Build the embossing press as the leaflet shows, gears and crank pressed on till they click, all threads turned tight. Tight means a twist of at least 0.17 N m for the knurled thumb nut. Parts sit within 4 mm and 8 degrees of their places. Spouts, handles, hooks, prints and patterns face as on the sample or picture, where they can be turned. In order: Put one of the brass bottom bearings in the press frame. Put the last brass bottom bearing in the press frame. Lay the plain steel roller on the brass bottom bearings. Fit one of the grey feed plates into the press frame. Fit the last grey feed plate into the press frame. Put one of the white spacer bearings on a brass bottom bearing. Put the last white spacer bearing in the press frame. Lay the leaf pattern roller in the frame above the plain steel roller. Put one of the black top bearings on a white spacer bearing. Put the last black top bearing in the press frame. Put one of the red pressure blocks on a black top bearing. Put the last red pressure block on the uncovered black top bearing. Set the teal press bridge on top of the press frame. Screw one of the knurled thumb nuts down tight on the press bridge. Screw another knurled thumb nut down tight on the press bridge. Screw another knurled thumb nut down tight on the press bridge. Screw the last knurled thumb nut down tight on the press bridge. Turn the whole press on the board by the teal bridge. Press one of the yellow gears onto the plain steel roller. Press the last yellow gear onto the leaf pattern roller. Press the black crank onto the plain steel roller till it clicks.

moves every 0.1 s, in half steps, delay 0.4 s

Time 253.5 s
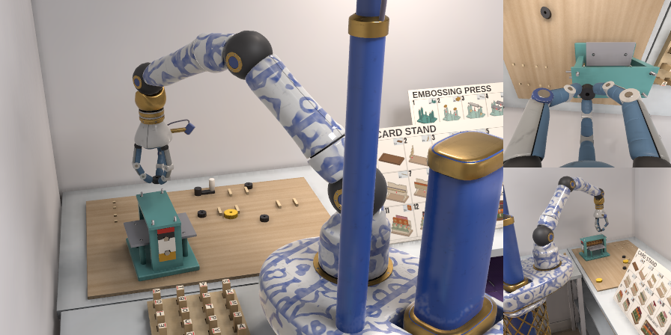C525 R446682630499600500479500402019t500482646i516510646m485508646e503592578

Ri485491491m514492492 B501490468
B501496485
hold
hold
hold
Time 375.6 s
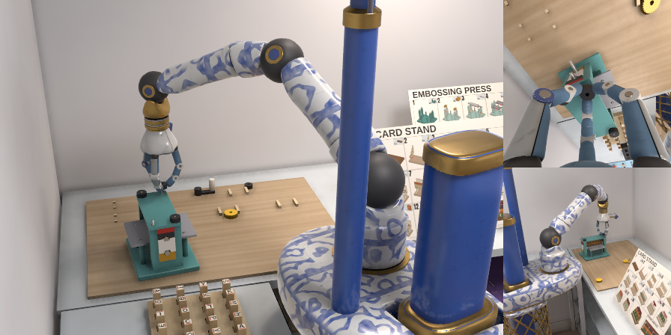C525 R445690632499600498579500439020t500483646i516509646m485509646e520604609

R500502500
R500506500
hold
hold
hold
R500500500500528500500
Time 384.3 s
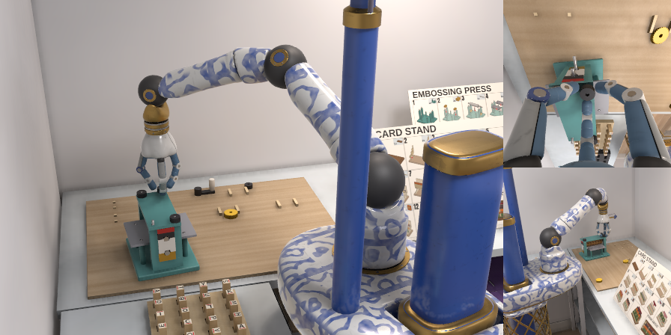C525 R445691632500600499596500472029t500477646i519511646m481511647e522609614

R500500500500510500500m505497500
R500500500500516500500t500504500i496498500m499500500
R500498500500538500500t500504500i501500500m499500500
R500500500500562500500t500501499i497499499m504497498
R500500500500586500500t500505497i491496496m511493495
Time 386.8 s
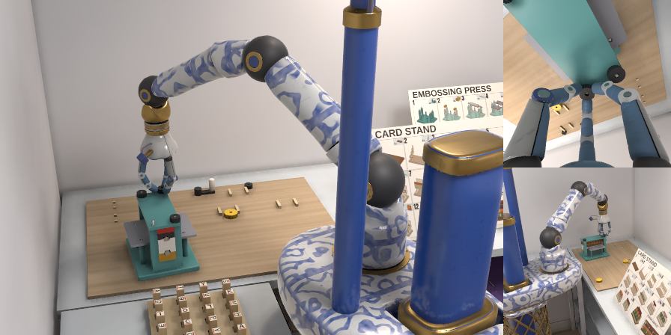C525 R445692632500600500440500580019t500482646i515508646m485509646e511599594

R500498500500614500500
R500498500501614502500
R500500500502616499500
R500498500502616499500
R500498500500614500500e490504485
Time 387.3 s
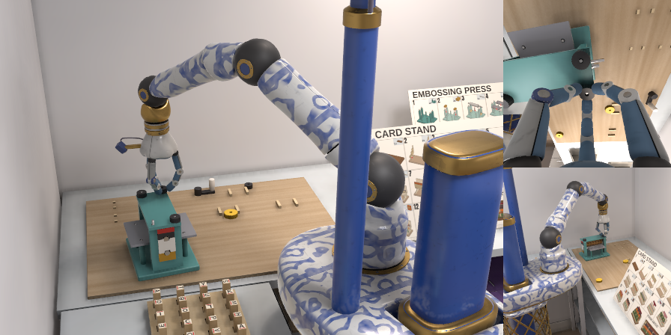C525 R445692632500600499544501590019t500483646i515508646m485509646e507599588

R500498500500616500500
R500498500502612499500
R500500500502590499500
R500500500500566500500e481512476
R500500500500552500500e466524458
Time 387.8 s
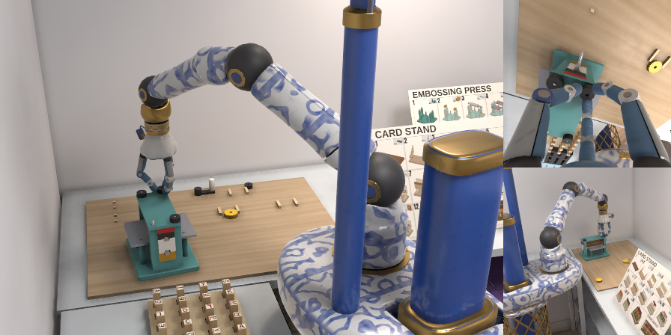C525 R445692632499600499600501502019t500483646i515509646m485509646e503600583

R500498500502530499500t500509496i485495492m513491493
Rt500507497i487497494m511493495e490510485
Rt500508497i485496493m512492494
Rt500507497i487496494m512493494
Rt500505498i491497496m508495496
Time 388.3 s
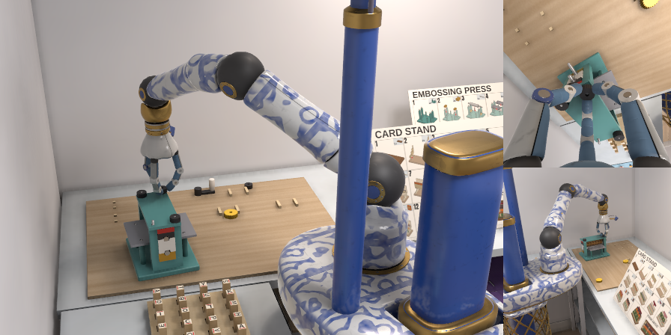C525 R445692633499600499572500431019t500483646i515509646m485509646e497603576

R500500500500494500500t500501499i497499499m503498499
R500500500500486500500t500499500i501500500m499500500
R500498500500464500500t500499500i501501500m499501500
R500500500500440500500t500498500i501501500m499501500
R500500500498416501500t500498500i502501500m499502500
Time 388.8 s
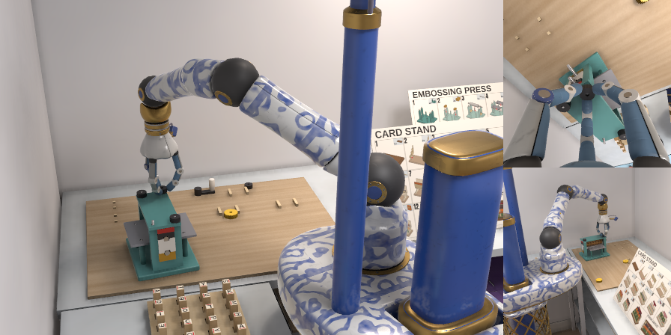C525 R445692633500600500570500428019t500483646i515509646m484509647e496605574

R500500500498400501500
R500498500500392500500m499501500
R500500500500392500500m498501500
R500500500500392500500t500499500
R502498499500390500500i501500499
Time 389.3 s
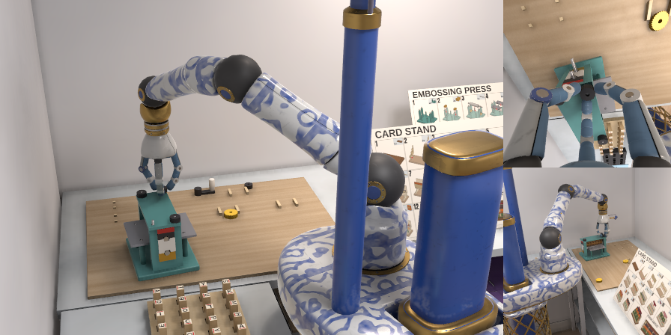C525 R445692632499600500594501465025t500480646i517511647m482510647e498603576

R502498499498390501500i501500500
R500500500498392501500
R501500502500392500500t500499500m500500499
R500500500500392500500
R500498500500392500500
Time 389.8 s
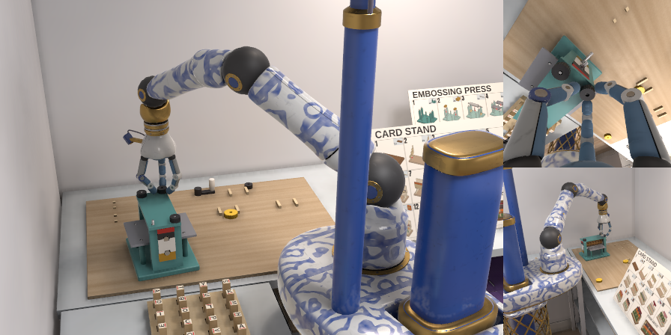C525 R445692632500600500578500563028t500479646i518512647m480512647e502600581

R500498500498392501500
R500500500497390499500
R500500500500390500500
R500500500500392500500
R503500501500392500500
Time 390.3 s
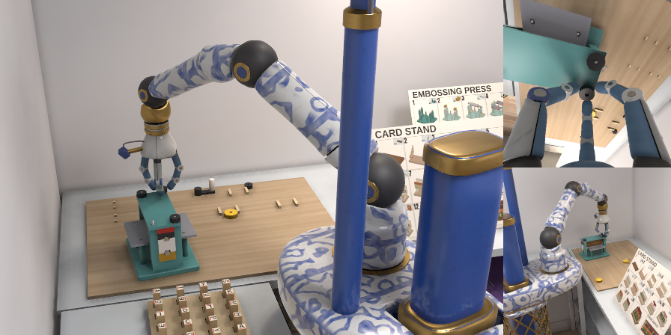C525 R445692632499600500486500599029t500478646i519512647m480511646e506599587

R501500502500392500500
R500500500500390500500
R500500500500392500500
R500500500499392498500
R500500500499392498500
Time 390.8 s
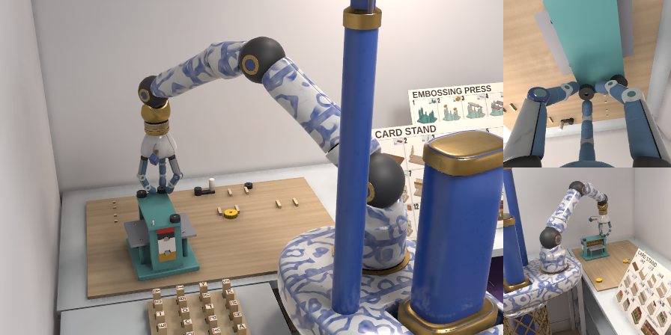C525 R445692632499600500408499538029t500478646i519512647m480512646e510599593

R502500499498392501500
R502498499498390501500
R500498500500390500500
R500500500500392500500
R500500500500392500500
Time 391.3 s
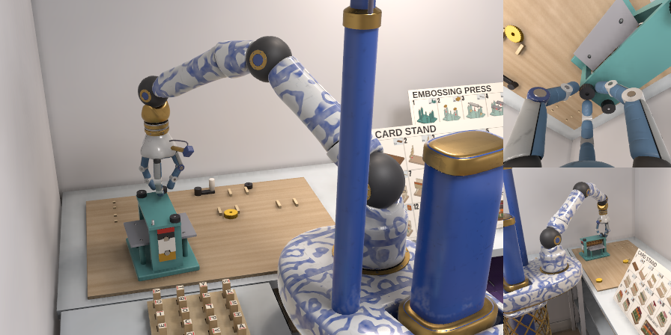C525 R445692632500600500420500440029t500478646i519512647m480512646e513600599

R500500500500392500500
R500500500498392501500
R500500500498392501500
R500500500500396500500
R502500499500416500500
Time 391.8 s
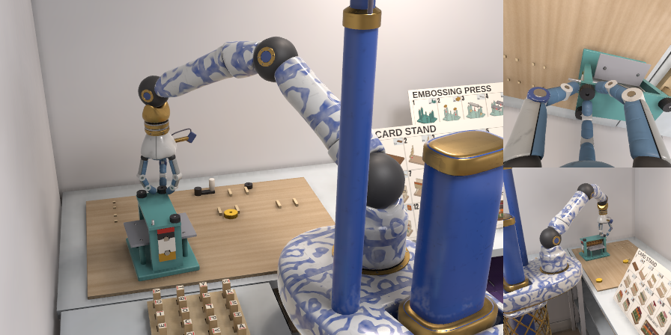C525 R445692632500600499512500401029t500478646i519512647m480512646e517602604

R502500499500438500500e510510518
R502500499500454500500e521530537
R501500502500476500500
hold
R499498498e503504505
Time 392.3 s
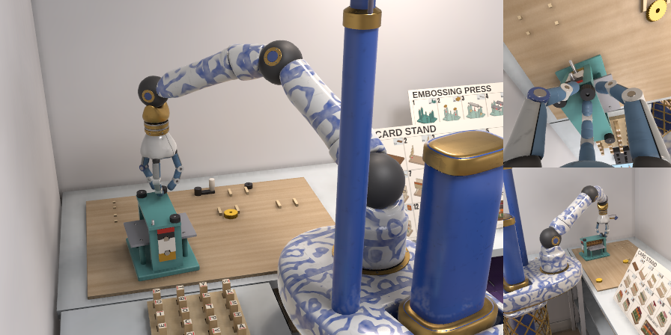C525 R445692632500600499588500452029t500478646i519512647m480512646e520605609

R499500498500500500500
hold
Rt500503501i496497500m503498501
R500498500500502500500t500504501
R500498500500506500500t500504500i495497500m504498500
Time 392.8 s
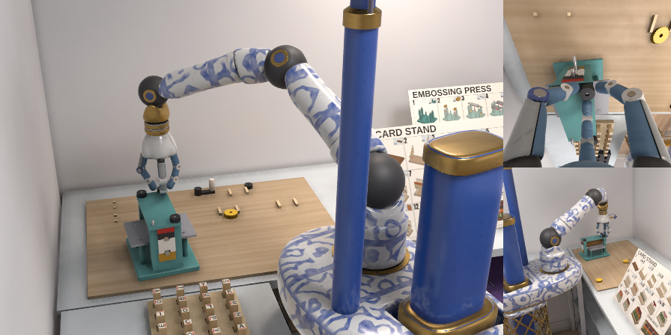C525 R445692632500600499596500472029t500478646i519512647m480512646e522609614

R500500500500512500500t500506500i495497500m505497500
R500500500500522500500t500506499i499499499m502499499
R500500500500542500500t500502499i496498498m503498498
R502500499500566500500t500506496i489494494m510494494
R502500499500592500500t500510494i483491491m515490492
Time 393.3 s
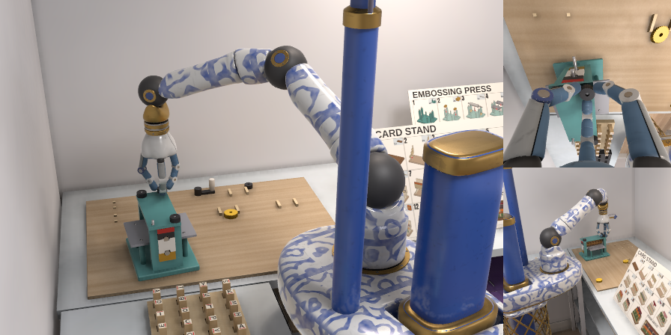C525 R445692632500600499595500470023t500481647i516510647m483510647e522610614

R500500500500608500500t500513494i481491490m516489491
R500498500500614500500
R500498500502616499500
R500498500502616499500t500512494
R500498500500616500500
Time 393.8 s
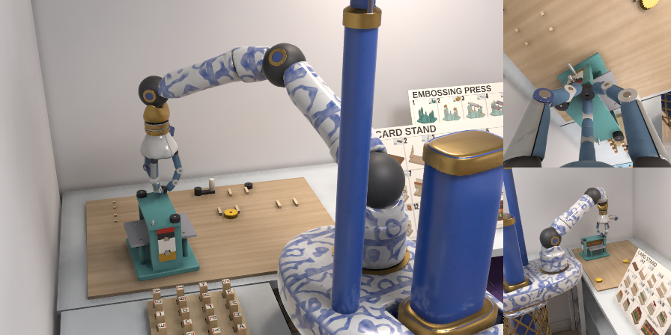C525 R445692632500600499568500427019t500483646i516508647m485510646e521607612

R500498500500616500500
R500498500502614499500
R499498498502614499500
R500498500500616500500
R500498500500616500500
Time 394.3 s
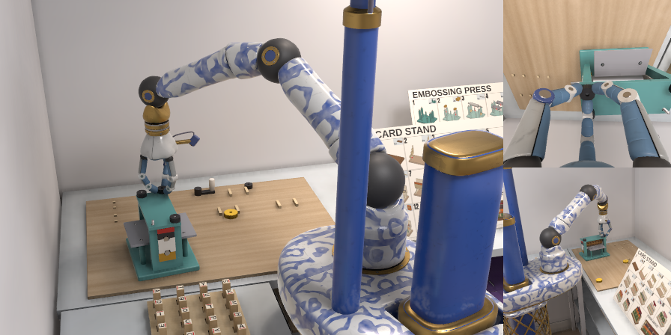C525 R445692632499600499466499406019t500483646i515508647m485509646e518603606

R500498500502616499500
R500498500502614499500
R500498500501614502500
R500498500501614502500
R500498500500616500500
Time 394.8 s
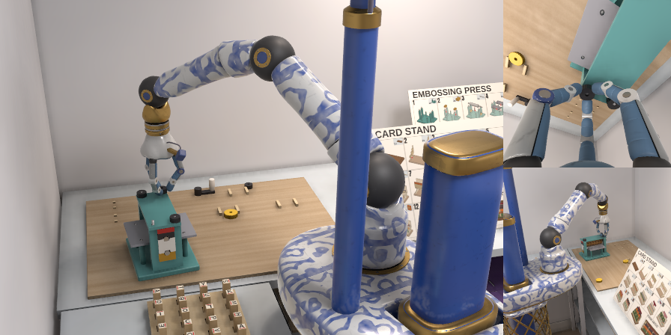C525 R445692632500600499401499487019t500483646i515508647m485509646e514600600

R500498500500616500500
R500498500500616500500e489500484
R500500500502616499500
R500500500502614499500
R500498500500616500500
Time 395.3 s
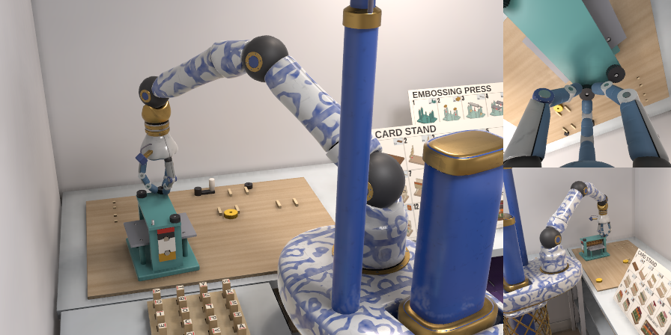C525 R445692632499600499443500582019t500483646i515508647m485509646e511599594

R500498500500616500500
R500500500500614500500
R500500500502614499500
R500498500502616499500
R500498500500616500500
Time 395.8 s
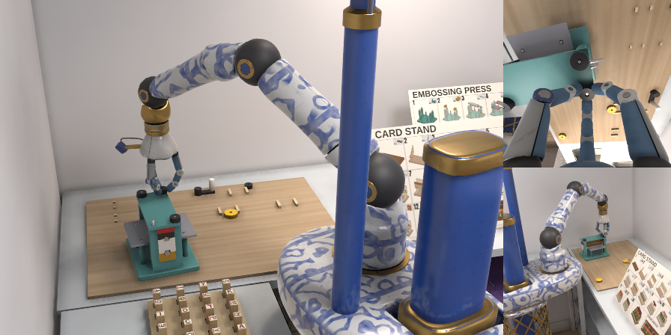C525 R445692632499600499547501588019t500483646i515508647m484509646e507599589

R500500500500614500500
R500500500502608499500
R500498500502586499500
R502500499500566500500e478512472
R500500500500548500500e468524457
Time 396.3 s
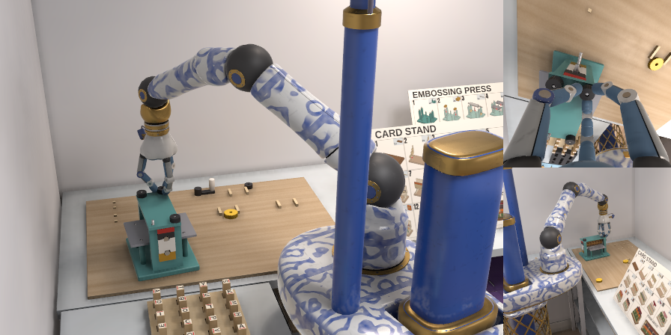C525 R445692633499600499600501498019t500483646i515508647m484509646e503600583

hold
R500498500500504500500t500511495i484493492m514491493
R500498500500500500500t500512494i482492490m515490491
hold
Rm516490491
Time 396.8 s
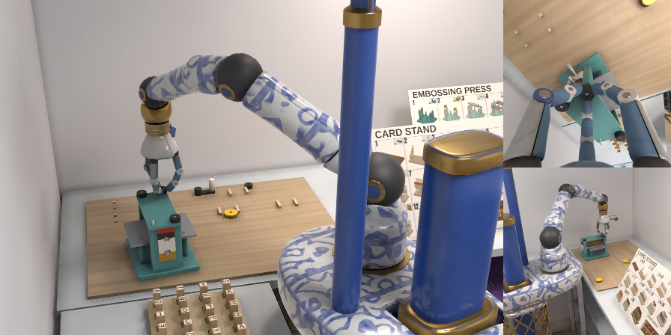C525 R445692633499600500571500430019t500483646i515509647m484509646e497604575

R500498500500498500500t500507497i490495495m509494496
R500498500500494500500t500501500i499499500m501499500
R500500500500480500500t500499500i501500500m499500500
R500500500500458500500t500498500i501501500m499501500
R500500500500432500500t500498499i501501499m499501499
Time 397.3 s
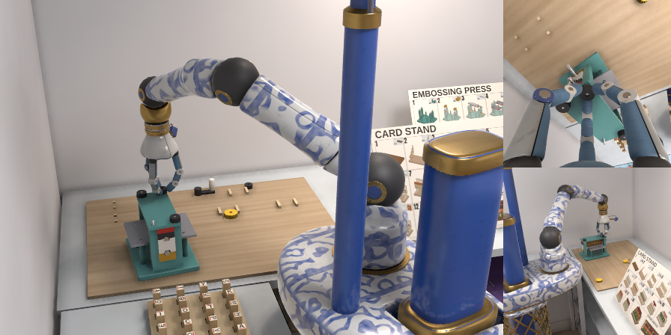C525 R445692633500600500570500428019t500483646i515509647m484509646e496604574

R500500500500410500500t500498499i502501499m498502499
R500500500498396501500t500498500
R500498500498392501500t500499500i502500500
R500498500500392500500i502500500
R502500499500390500500t500499500
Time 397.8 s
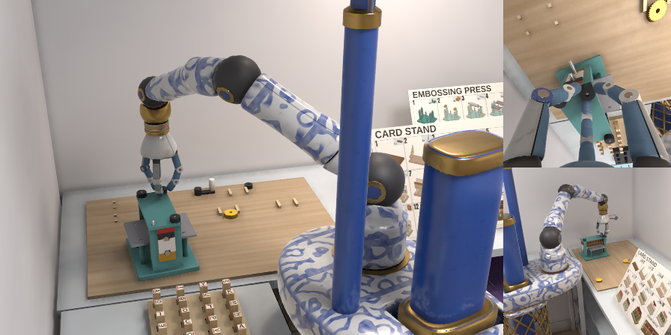C525 R445692633500600500589500454024t500481646i517511647m482510647e497603576

R502500499498390501500t500499501
R501500502498392501500
R500498500500392500500
R500498500500392500500
R500500500498392501500e510498515
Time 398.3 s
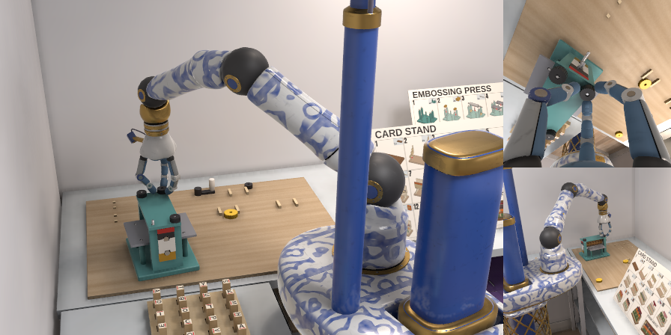C525 R445692632500600500586500551028t500479646i519511647m481511646e501601581

R500500500498392501500
R500500500500390500500
R501500502500390500500
R501500502500392500500
R500498500500392500500
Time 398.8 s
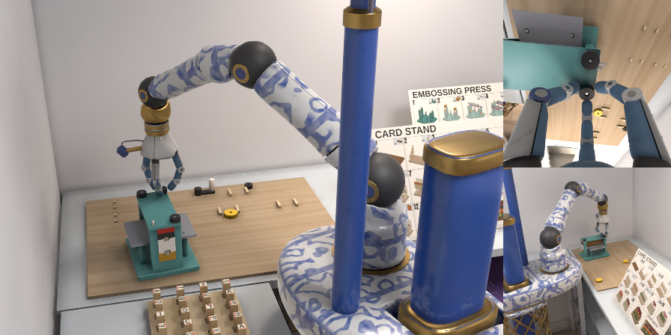C525 R445692632499600500500500600029t500478647i519511646m481511646e505599586

R502498499499392498500
R500500500499392498500
R500500500498392501500
R502500499498392501500
R502500499500392500500
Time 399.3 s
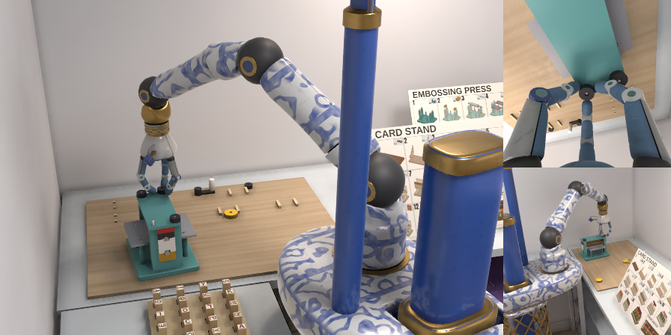C525 R445692632499600500414499551029t500478647i519511646m481511646e509599591

R500500500500390500500
R500500500500390500500
R500498500500392500500
R500498500500392500500
R500500500500392500500
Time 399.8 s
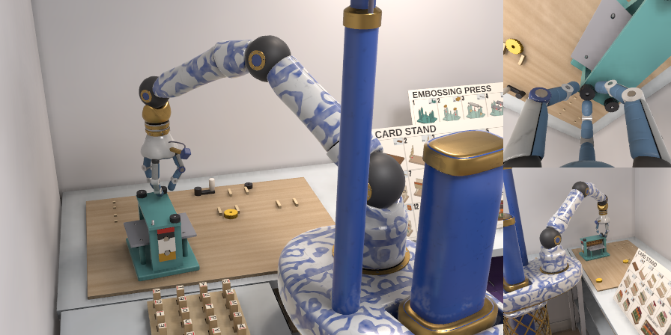C525 R445692632499600500412499452029t500478647i519511646m481511646e513599597

R500502500499392498500
R500500500499392498500
R500500500498392501500
R500500500498392501500
R500498500500402500500
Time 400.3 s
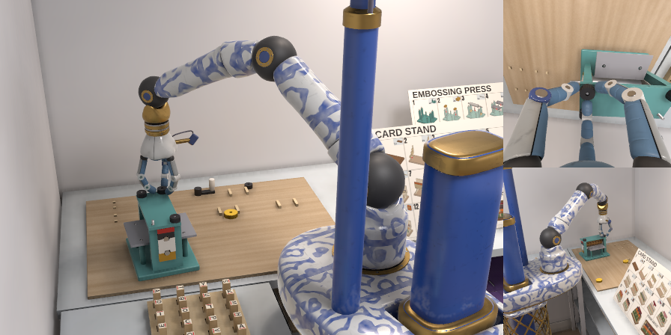C525 R445692632499600500497500400029t500478647i519511646m481511646e516601603

R500500500500424500500
R502502499498440501500e516522530
R502500499498458501500e524534542
R501498502500482500500
hold
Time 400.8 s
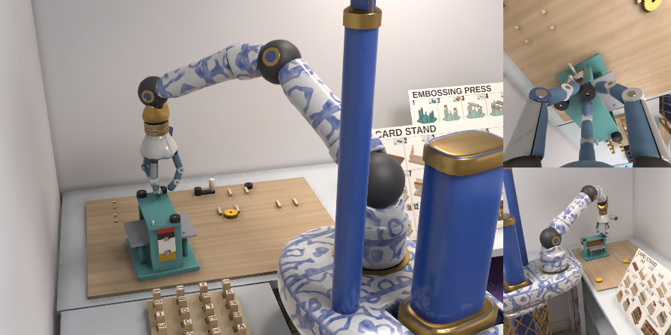C525 R445692632500600499583500444029t500478647i519511646m481511646e519605608

hold
hold
R501500502500502500500t500506500i496498500m503498501
R500500500500506500500
R500500500500510500500t500506500i496498500m504498500
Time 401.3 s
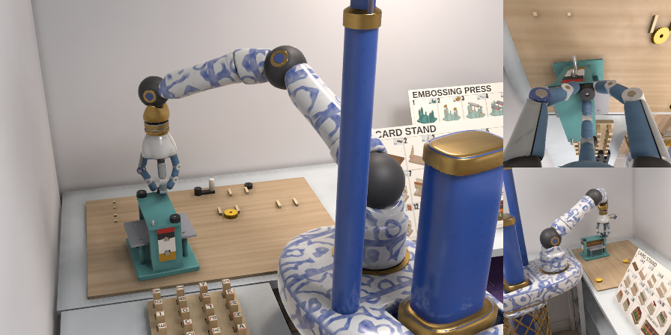C525 R445692632500600499596500472029t500478647i519511646m481511646e522609614

R500500500500518500500t500501500i496497500m505497500
R500500500500538500500t500504498i497498498m504498498
R500500500500562500500t500509496i490495495m509494495e499494496
R500500500500586500500t500514493i484492491m515490491
R502500499500606500500t500514493i483491491m516489491
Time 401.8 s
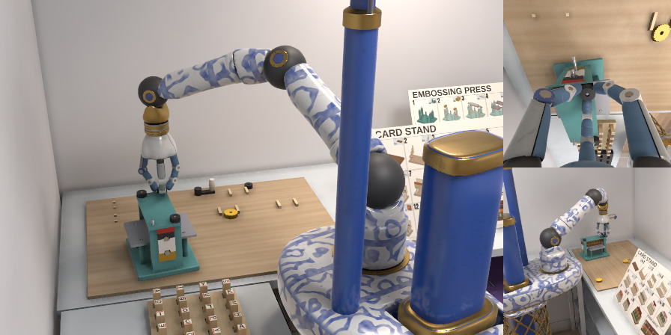C525 R445692632500600499595500468022t500482647i517510647m483510647e522609614

R502500499502614499500
R502498499502616499500m515490491
R500498500500616500500
R500498500500616500500i484492491
R499498498502614499500
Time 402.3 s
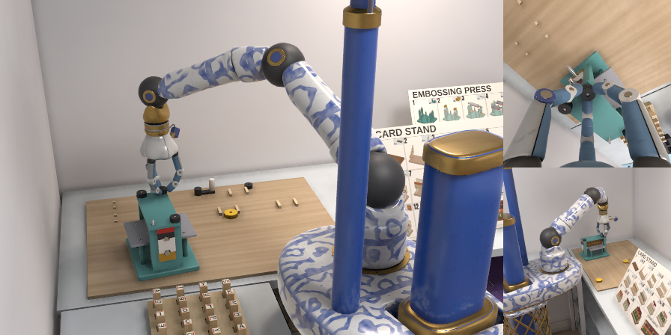C525 R445692632499600499555499417019t500484647i516509646m485509646e521607611

R499498498502614499500
R499498498500614500500
R500498500500616500500
R500498500500616500500
R499498498502616499500
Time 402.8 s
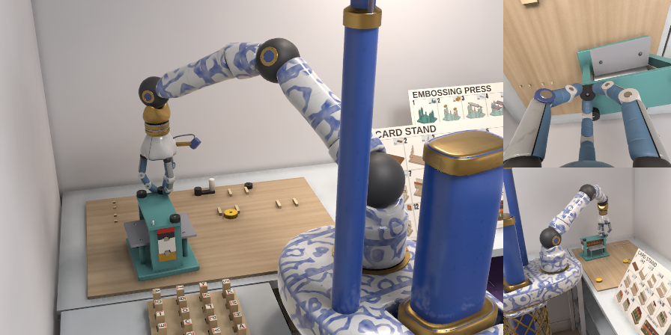C525 R445692632500600499451499413019t500484647i516509646m485509646e517603605

R497498499502616499500
R498498501501614502500
R500498500501616502500
R500498500500616500500
R498498501500614500500
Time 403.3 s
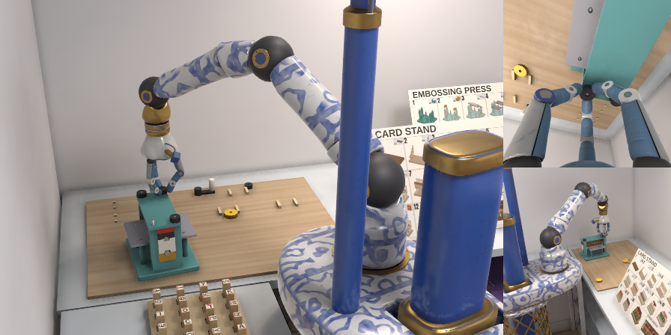C525 R445692632500600499400500504019t500483647i515508646m485509646e514600599

R498498501502614499500
R500498500502616499500
R500500500502616499500
R500498500500616500500
R500498500501616502500e491500484
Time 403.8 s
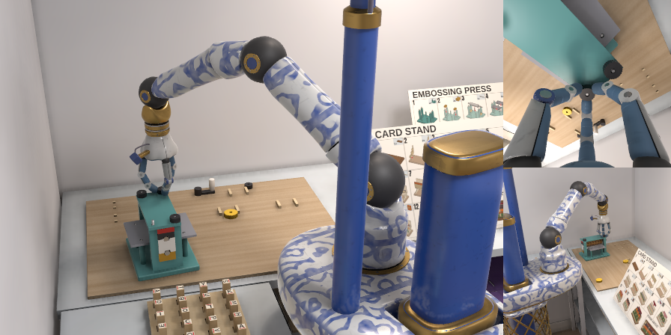C525 R445692632499600499458501591019t500483647i515508646m484508646e510599593

R501500502502614499500
R501498502502614499500
R500498500502616499500
R500498500500616500500
R500498500500616500500
